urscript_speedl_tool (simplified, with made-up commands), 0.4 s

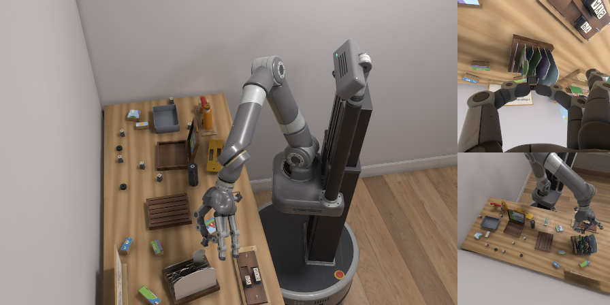R -58 1268 885, -29 82 -49, 66 -19 -72, 8, tips 0 -18 158, 30 106 171, 0 13 160, -30 106 171. Base. Camera 1433, 1 71 71, 100 -1 0

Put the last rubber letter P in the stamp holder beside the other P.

speedl(in_tool([0.055, 0.125, 0.001, -0.24, 0.52, -1.04]), a=5)
rq_move(255)
set_thumb([0.000, 0.000, 0.000])
set_index([0.000, 0.000, 0.000])
set_middle([0.000, 0.000, 0.000])
set_ring([0.000, 0.000, 0.000])
set_base([0.000, 0.000, 0.000])
